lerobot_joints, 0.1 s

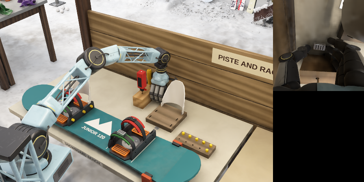R joints 3 74 -42 49 42 71 154, 909 -288 25, -4 1 -100, -99 16 4, 52, tips 0 -38 176, 30 36 178, 0 37 178, -30 36 178. Torso joints 545. Base. Camera -652 -810 1239, 75 33 -58, 36 -93 -6
{"j1.pos": 3.1, "j2.pos": 74.1, "j3.pos": -41.6, "j4.pos": 49.3, "j5.pos": 42.2, "j6.pos": 70.6, "j7.pos": 153.6, "grip.pos": 34, "thumb_x.pos": 0.0, "thumb_y.pos": -37.9, "thumb_z.pos": 175.6, "index_x.pos": 30.3, "index_y.pos": 36.5, "index_z.pos": 178.2, "middle_x.pos": 0.0, "middle_y.pos": 36.9, "middle_z.pos": 178.4, "ring_x.pos": -30.3, "ring_y.pos": 36.4, "ring_z.pos": 178.1, "t1.pos": 544.6, "forward.pos": 0.0, "left.pos": 0.0, "turn_left.pos": 0.0}

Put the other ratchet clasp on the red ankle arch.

{"j1.pos": 3.3, "j2.pos": 74.5, "j3.pos": -41.6, "j4.pos": 48.7, "j5.pos": 42.1, "j6.pos": 71.1, "j7.pos": 153.8, "grip.pos": 32, "thumb_x.pos": 0.0, "thumb_y.pos": -34.9, "thumb_z.pos": 175.6, "index_x.pos": 30.3, "index_y.pos": 32.5, "index_z.pos": 178.1, "middle_x.pos": 0.0, "middle_y.pos": 32.9, "middle_z.pos": 178.4, "ring_x.pos": -30.3, "ring_y.pos": 32.4, "ring_z.pos": 178.1, "t1.pos": 544.4, "forward.pos": -0.1, "left.pos": 0.0, "turn_left.pos": 0.0}
